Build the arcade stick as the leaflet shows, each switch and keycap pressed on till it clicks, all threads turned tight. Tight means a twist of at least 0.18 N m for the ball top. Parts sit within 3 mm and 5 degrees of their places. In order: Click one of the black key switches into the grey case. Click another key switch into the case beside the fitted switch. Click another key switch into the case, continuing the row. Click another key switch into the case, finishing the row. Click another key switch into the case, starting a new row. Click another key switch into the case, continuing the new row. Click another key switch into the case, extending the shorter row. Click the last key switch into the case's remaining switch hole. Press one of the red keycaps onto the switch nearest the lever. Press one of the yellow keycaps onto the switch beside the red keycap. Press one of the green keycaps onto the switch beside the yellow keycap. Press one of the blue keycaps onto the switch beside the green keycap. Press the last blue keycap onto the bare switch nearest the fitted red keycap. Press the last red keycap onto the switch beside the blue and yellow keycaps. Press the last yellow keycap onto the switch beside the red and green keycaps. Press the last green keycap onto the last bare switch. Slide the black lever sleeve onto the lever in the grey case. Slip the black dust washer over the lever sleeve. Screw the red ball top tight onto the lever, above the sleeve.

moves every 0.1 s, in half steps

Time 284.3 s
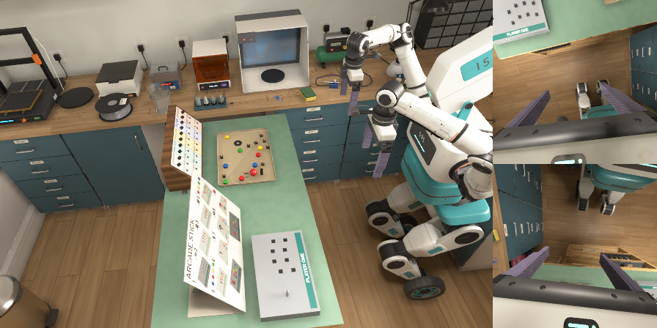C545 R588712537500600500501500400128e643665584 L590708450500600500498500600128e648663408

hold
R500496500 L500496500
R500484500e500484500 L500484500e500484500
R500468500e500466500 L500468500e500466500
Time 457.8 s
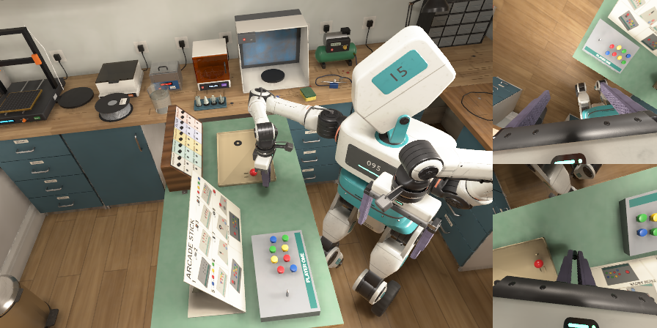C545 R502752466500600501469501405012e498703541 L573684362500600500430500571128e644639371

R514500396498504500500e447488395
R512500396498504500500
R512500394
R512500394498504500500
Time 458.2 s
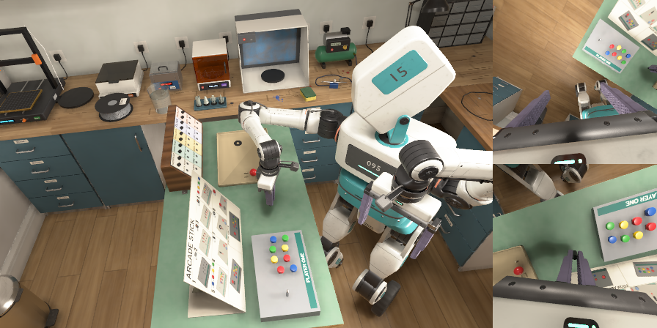C545 R505752442500600501467501406012e487701516 L572684362500600500430500571128e644640371

R512500396
R512500396498502500500
R512502396498504500500
R512502396
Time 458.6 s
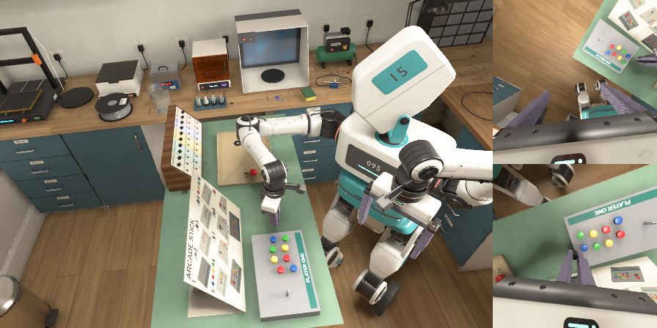C545 R507752419500600501464501407012e486701492 L573684362500600500430500571128e644640371

R512500396496504500500
R510500395
R510500395498502500500
R510500395498504502500
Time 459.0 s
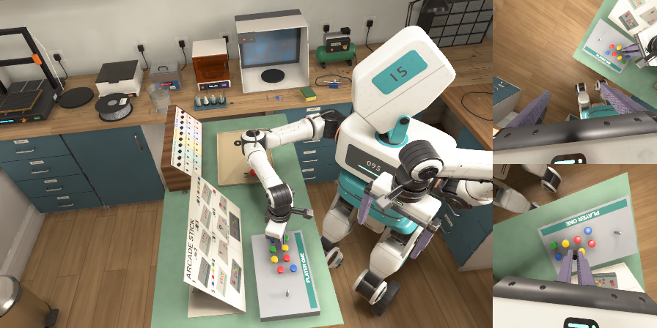C545 R510752396501600501461502408012e491699470 L573684362500600500430500571128e644640371

R510500397
R510500397498502500500
R508500397498504500500
R508500401496504502500
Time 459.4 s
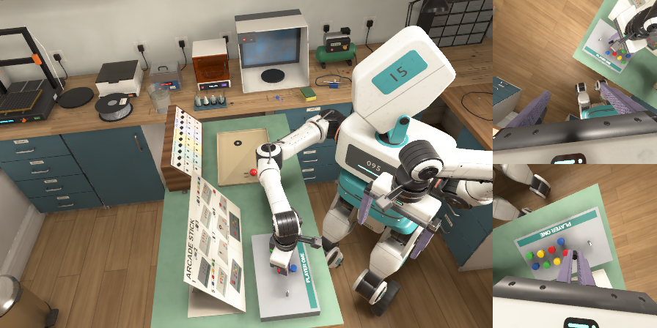C545 R513752374501600502458502409012e504698449 L573684362500600500430500571128e644640371

R504506423
R501512450
R498510476
R497504492
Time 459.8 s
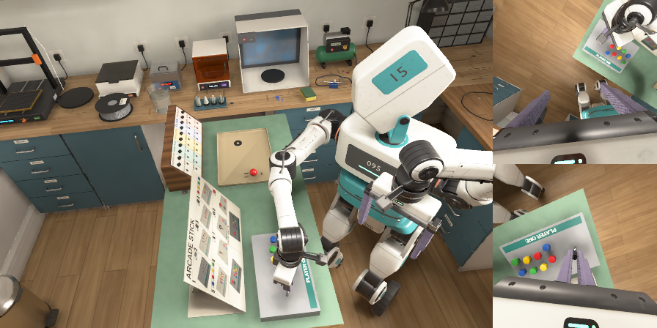C545 R514754364500600500458500409012e515697439 L573684362500600500430500571128e644640371

hold
R498500500500502500500
hold
hold
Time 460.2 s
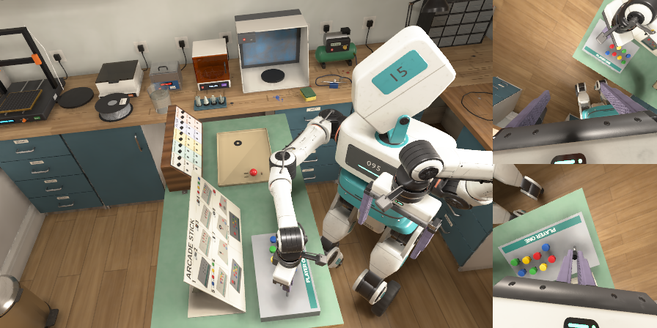C545 R514754364500600500457500410012e515697439 L573684362500600500430500571128e644640371

R500508500
R500516500
R500520500
R500520500
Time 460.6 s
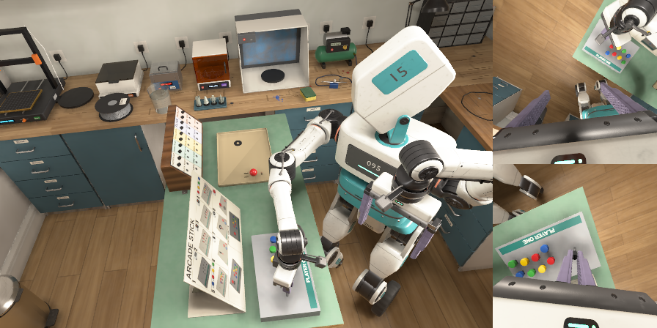C545 R514758364500600500457500410012e514699439 L573684362500600500430500571128e644640371

R500518500
R500516500
hold
hold
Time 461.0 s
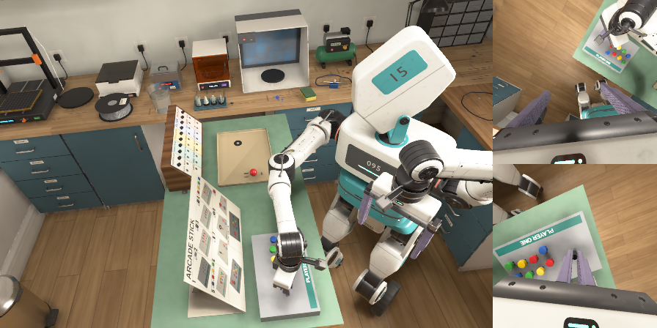C545 R514760364500600500457500410012e514701439 L573684362500600500430500571128e644640371

R500500500
hold
R500502500
R500510500
R500520500
R500526500
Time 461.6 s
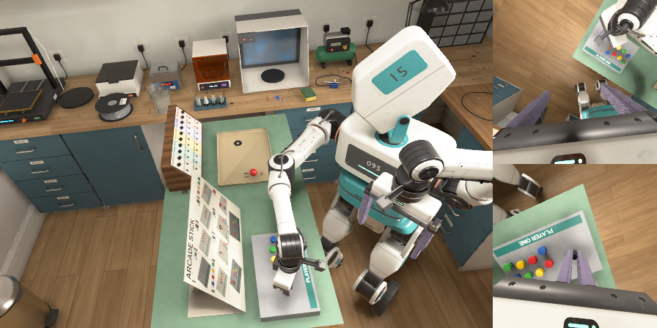C545 R514762364500600500457500410012e514702439 L573684362500600500430500571128e644640371

R500526500
R500522500
R500514500
R500506500
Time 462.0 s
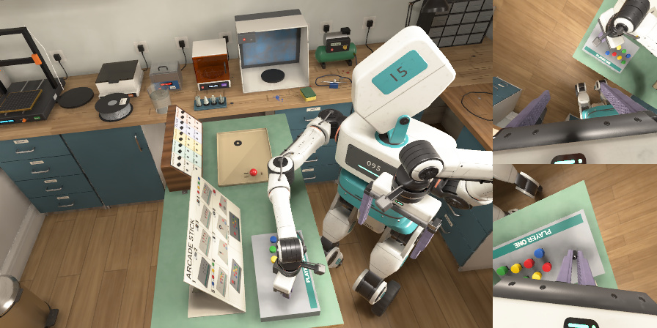C545 R514767364500600500457500410012e513704439 L573684362500600500430500571128e644640371

hold
hold
R500502500500500500514
hold
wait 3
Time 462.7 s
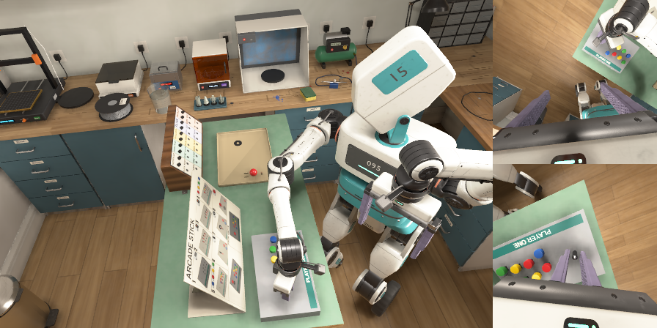C545 R514767364500600500457500410026e513704439 L573685362500600500430500571128e644640371

R500500500
R500486502
R498462504
R496438517500500500526
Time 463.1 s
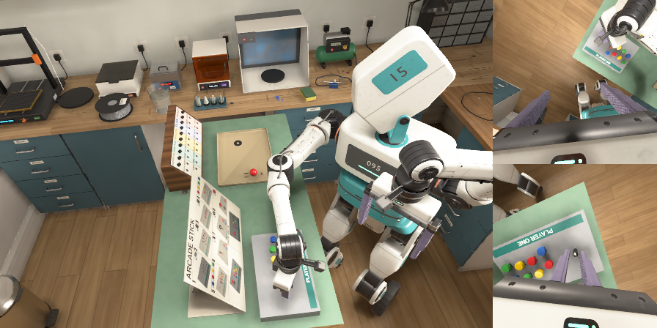C545 R514762365500600500457500410036e513702440 L573684362500600500430500571128e644640371

R492424541500504500500
R485432568500506500500
R479454589500508498500
R476476603502510498500
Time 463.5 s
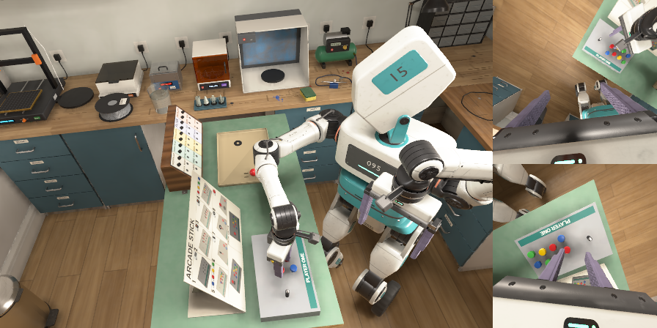C545 R510749381499600499453499412052e502696452 L573684362500600500430500571128e644640371

R476490607502510498500
R477498609502510498500
R477502609502510498500
R477502609504510498500e467500598
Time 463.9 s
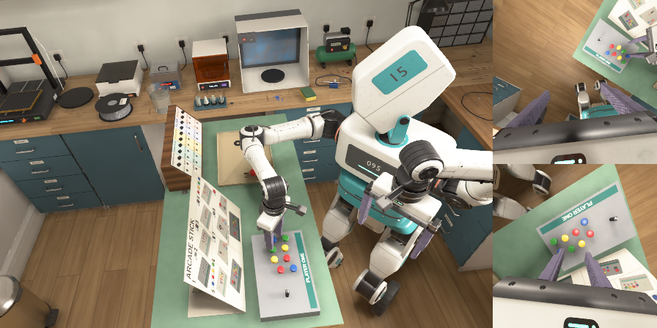C545 R505748404500600499447499416052e490698474 L573684362500600500430500571128e644640371

R475502609504510500500
R477502609502508500500
R477502609502508498500
R475502609504510498500
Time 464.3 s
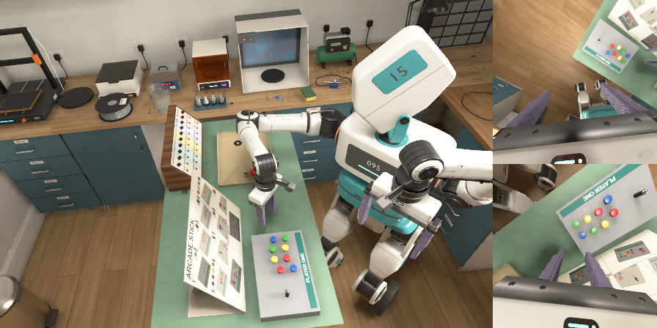C545 R499748428500600499441499419052e486699498 L573685362500600500430500571128e644639371

R477502609504510498500
R477500609502510500500
R475500609502510500500
R474500607502510498500
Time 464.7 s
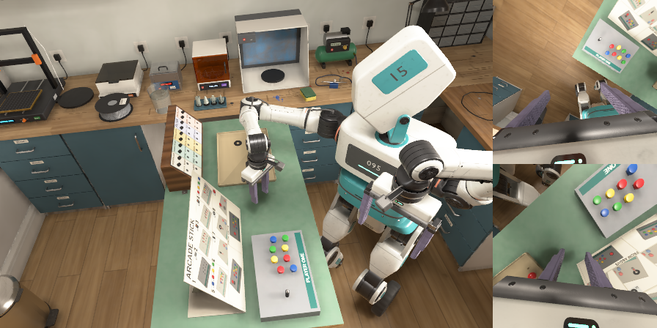C545 R494748452500600499435499424052e489701522 L573684362500600500430500571128e644639371

R476502607502510498500
R476502607502510500500
R476500607502508500500
R476500607502508500500
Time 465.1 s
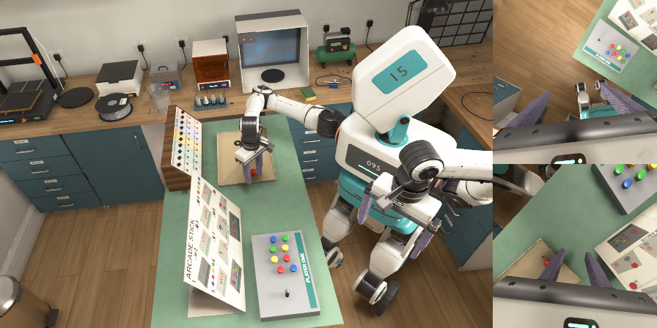C545 R488749476500600499430500429052e500703544 L573684362500600500430500571128e644639371

R474500607502510500500
R474500607502510500500
R477500609502510500500e568510562
R476500607502510500500e568512554
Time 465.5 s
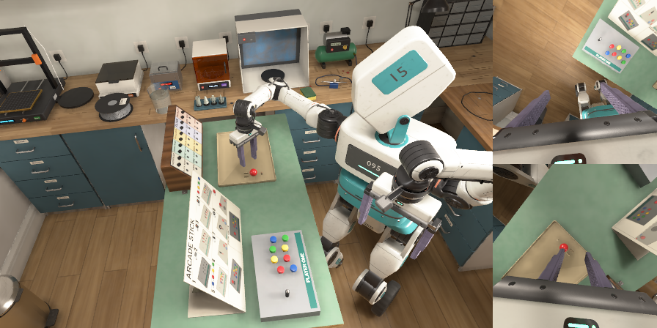C545 R483749500500600499424500434052e516704561 L573685362500600500430500571128e644640371

R474500607502510500500e567506544
R474500607502510500500e568488537
R476500607502510500500e568468533
R476500607502510502500e567454528
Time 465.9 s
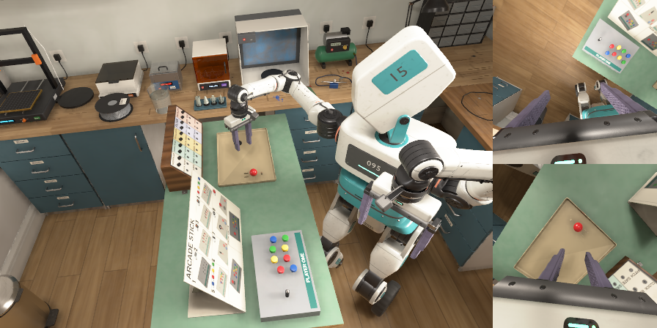C545 R478749523501600499420500440052e531702569 L573684362500600500430500571128e644640371

R474500607502510502500e556456519
R474500607502508502500e545460512
R474504607502508502500e533472507
R476518603502510502500
